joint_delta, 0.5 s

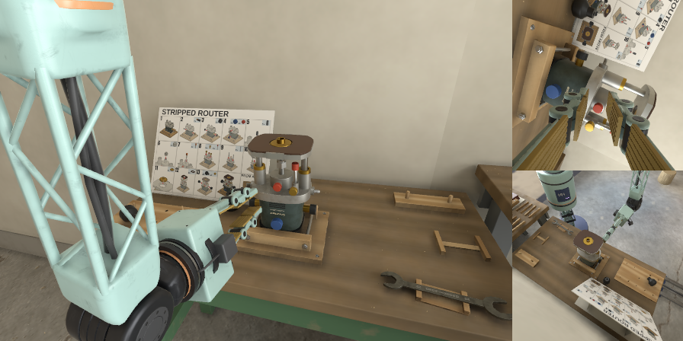R joints -36 63 111 -82 81 68, 754 122 926, 48 -86 -17, 31 -2 95, 30. Torso joints 161. Base. Camera 308 414 1276, 73 -52 -45, -60 -80 -6

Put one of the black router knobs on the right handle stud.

R545482411531435084500
